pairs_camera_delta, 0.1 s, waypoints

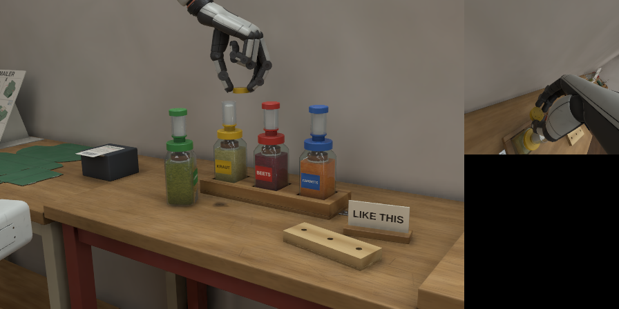R 20 -169 1272, 5 97 25, 100 -5 -4, 32, tips 22 40 176, 34 94 178, 9 92 178, -14 60 82, -30 58 75. Base. Camera 393, -3 -97 -24

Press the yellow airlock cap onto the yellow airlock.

position x=-17 y=+0 z=-30 rotation rx=-0.2 ry=-8.3 rz=-1.8 grip=-15 thumb thumb_x=+1 thumb_y=+6 thumb_z=-1 index index_x=-1 index_y=-4 index_z=-1 middle middle_x=+0 middle_y=-1 middle_z=+0 ring ring_x=+0 ring_y=+0 ring_z=+0 little little_x=+1 little_y=+0 little_z=+0 | base forward=+0 left=+0 turn_left=+0.0
